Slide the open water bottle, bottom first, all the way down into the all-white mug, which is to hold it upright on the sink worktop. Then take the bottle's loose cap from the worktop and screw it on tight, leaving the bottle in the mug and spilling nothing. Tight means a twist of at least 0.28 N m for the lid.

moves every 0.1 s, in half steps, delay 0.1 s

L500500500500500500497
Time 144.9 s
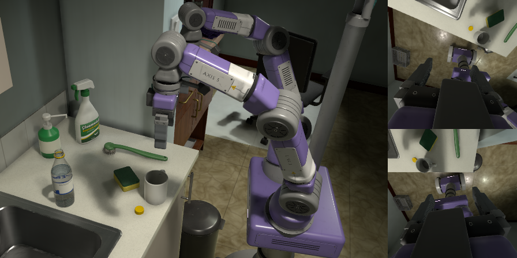C534 R511659544500600500512500599094e579622567 L498650457500600500512500599094e565623448

R498504501501498502500 L493504503501500502500
R499512503500492504500 L484510508500500504500
R496524506501484511500 L468520517500500509500
R493538510501476517500 L449532528502500514497
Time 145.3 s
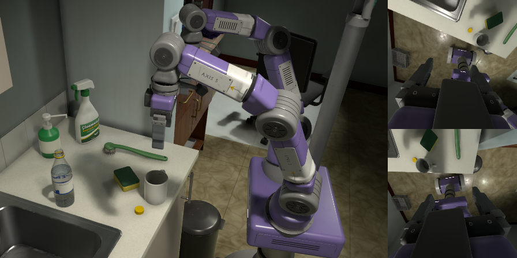C534 R510661545498600500508500600094e580621567 L496652458498600500512500599091e565623448

R492546510500472520500 L436540534502498519500
R492550510498468521500 L431542536503498521497
R492550510497468521500 L429542537503500521500
R493550508495468522500 L429542537503500521497
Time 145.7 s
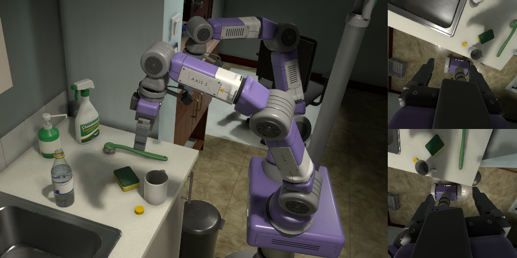C534 R509671547483599498486500599094e588620572 L482660465485599502511500599085e562625450

R493550508495468522500 L429542537503498521500
R493550508495468522500 L429542537503498521497
R493548508492468521500 L428544535501500522500
R493548508489466520500 L428544535501500522497
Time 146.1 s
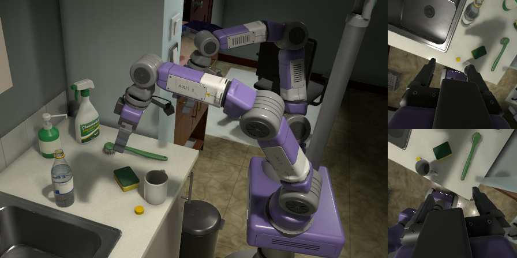C534 R507682548469594488463500593094e596619576 L467669473470595503510500599079e556627453

R493550508489466518500 L429542537503498521500
R494550505489468518500 L429540537503498521497
R495550504489468518500 L428540535501500522500
R496548506486466517500 L428540535501500522497
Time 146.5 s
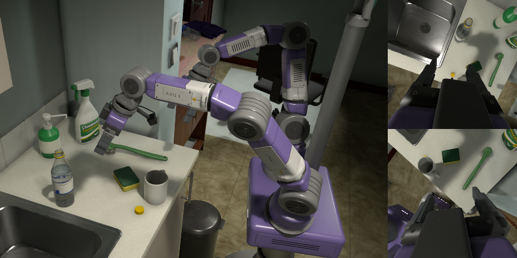C534 R506692550461588472442500581094e599619578 L452679481457590504509500600073e550631457

R496550506485466516500 L427540533502500523500
R496550506485466516500 L425540532504498522497
R497548503483466516500 L426538530503498521500
R498546505483468515500 L428536526502498519497
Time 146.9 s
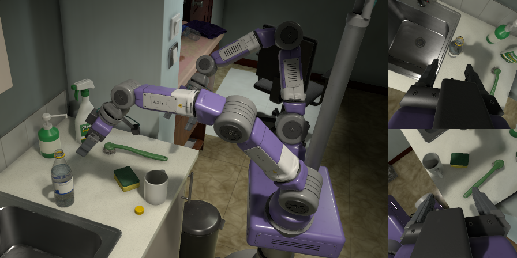C534 R505703551461579453424500565094e595621581 L436687488443582505509500600067e542637462

R500542504483470512500 L438530522501500517500
R499536503485474511500 L450524516500500515497
R501524502490482507500 L467514509501500511500
R500512500495490504500 L483506506500500504497
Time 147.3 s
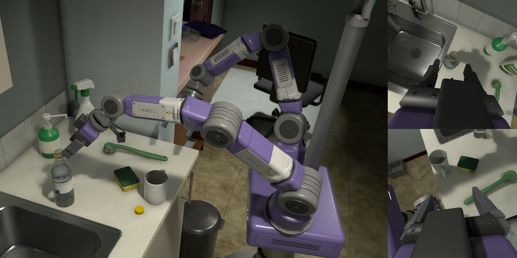C534 R505712552466569437412500548094e586626586 L424694493434575506509500600061e535645467

R502504499
R502502499500498500500 L500500500501500502497
hold
hold
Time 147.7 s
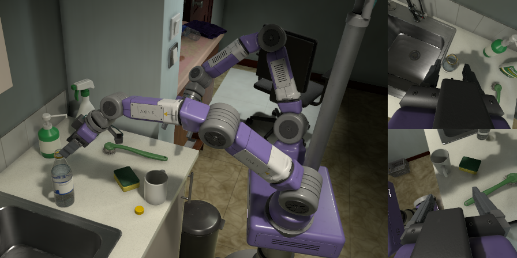C534 R505713552467568435411500545094e584627588 L423694493433574506508500600055e534647468

hold
L489512501
L480522500
L470534501
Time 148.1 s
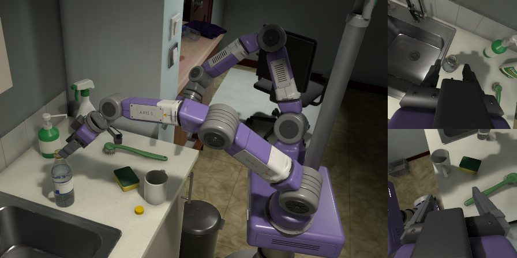C534 R505713552467568435411500545094e584627588 L421695493433574506508500600055e533648469

L468536502
L477528502
L487512500
R500500500 L494504501
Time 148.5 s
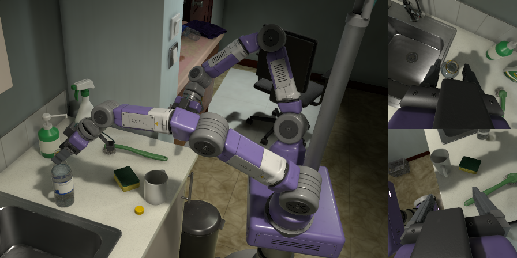C534 R505713552467568435411500545094e584627588 L416701493433574506509500600055e528656471

hold
hold
L500498500
hold
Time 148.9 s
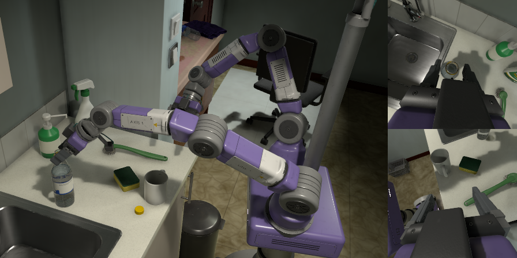C534 R505713552467568435411500545094e584627588 L415702493433574506509500600055e527658471

hold
L500500500500500500497
hold
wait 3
L500500500500500500497
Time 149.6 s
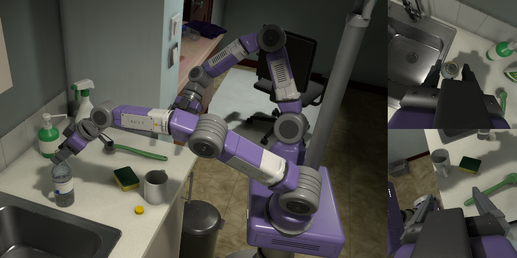C534 R505713552467568435411500545094e584627588 L415702493433574506508500600052e527658471

hold
L500500500500500500497
hold
L500500500500500500497
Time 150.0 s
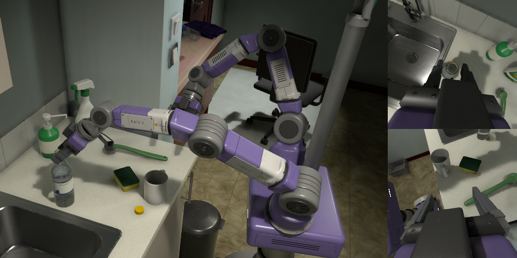C534 R505713552467568435411500545094e584627588 L415702493433574506508500600046e527658471

hold
L500500500500500500497
hold
L500500500500500500497
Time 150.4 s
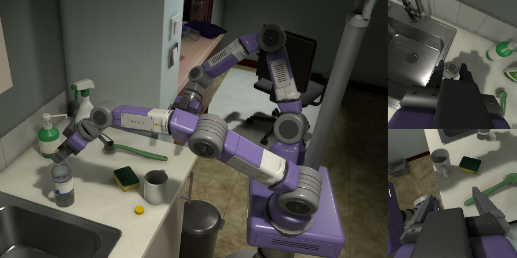C534 R505713552467568435411500545094e584627588 L415702493433574506508500600040e527658471

hold
L500500500500500500497
hold
L500500500500500500497
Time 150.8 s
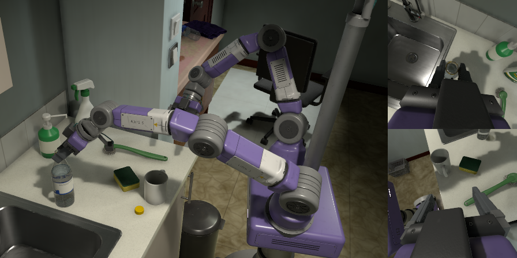C534 R505713552467568435411500545094e584627588 L415702493433574506508500600034e527658471

hold
L500500500500500500497
hold
L500500500500500500497
